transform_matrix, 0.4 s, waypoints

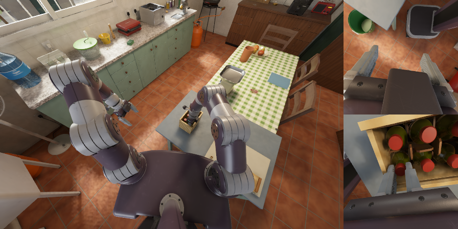R 459 -100 119, -1 0 -100, 86 -52 -1, 23. L 360 301 306, -5 -40 -92, -99 14 0, 94. Base. Camera 11 9 953, 52 6 -85, 11 -99 0
right matrix: 0.516 0.857 -0.008 0.459 0.857 -0.516 -0.003 -0.100 -0.007 -0.005 -1.000 0.119; gripper: 0.023
left matrix: -0.127 -0.990 -0.052 0.360 -0.908 0.138 -0.396 0.301 0.400 -0.003 -0.917 0.306; gripper: 0.094
base: 0.000 0.000 0.000

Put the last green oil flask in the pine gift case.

right matrix: 0.516 0.857 -0.009 0.459 0.857 -0.516 -0.003 -0.100 -0.007 -0.006 -1.000 0.119; gripper: 0.038
left matrix: -0.127 -0.990 -0.052 0.360 -0.908 0.138 -0.395 0.301 0.399 -0.003 -0.917 0.306
